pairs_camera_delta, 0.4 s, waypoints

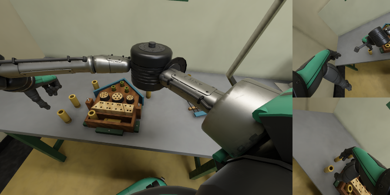R -361 6 438, -4 68 74, -24 -72 65, 51, tips 15 13 124, 23 80 125, 7 80 125, -10 40 66, -21 39 60. L -469 -8 124, -4 67 74, 31 72 -62, 96, tips 15 12 123, 21 -106 124, 4 -106 125, -13 -107 122, -28 -104 102. Base. Head -28 43. Camera 504, 5 -67 -74

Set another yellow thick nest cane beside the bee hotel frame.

R: position x=-2 y=+25 z=+30 rotation rx=+0.5 ry=-0.3 rz=+0.3 grip=-5 thumb thumb_x=+0 thumb_y=+3 thumb_z=+0 index index_x=+0 index_y=-2 index_z=+0 middle middle_x=+0 middle_y=-2 middle_z=+0 ring ring_x=-1 ring_y=+0 ring_z=+0 little little_x=+0 little_y=-1 little_z=+0 | base forward=+0 left=+0 turn_left=+0.0
